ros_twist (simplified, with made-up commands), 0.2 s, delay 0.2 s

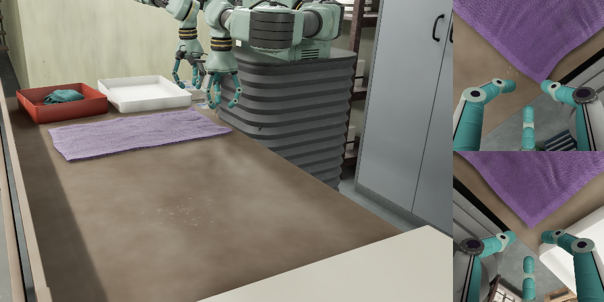R 302 -120 100, -7 1 -100, 30 -95 -3, 44, tips 0 -30 147, 26 15 146, -26 15 147. L 326 128 101, 0 0 -100, -26 -97 0, 43, tips 0 30 147, 26 -15 146, -26 -15 146. Base. Camera 920 1204 440, -46 -81 -37, -87 49 2

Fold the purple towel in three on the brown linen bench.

right_twist: {linear: {x: 0.006, y: 0.002, z: -0.001}, angular: {x: 0.00, y: -0.02, z: 0.00}}
right_gripper: {position: 0.044}
right_thumb: {thumb_x: 0.000, thumb_y: 0.000, thumb_z: 0.000}
right_index: {index_x: 0.000, index_y: 0.000, index_z: 0.000}
right_middle: {middle_x: 0.000, middle_y: 0.000, middle_z: 0.000}
left_twist: {linear: {x: -0.001, y: -0.004, z: 0.000}, angular: {x: 0.00, y: 0.00, z: 0.00}}
left_gripper: {position: 0.044}
left_thumb: {thumb_x: 0.000, thumb_y: 0.000, thumb_z: 0.000}
left_index: {index_x: 0.000, index_y: 0.000, index_z: 0.000}
left_middle: {middle_x: 0.000, middle_y: 0.000, middle_z: 0.000}
cmd_vel: {linear: {x: 0.000, y: 0.000}, angular: {z: 0.00}}
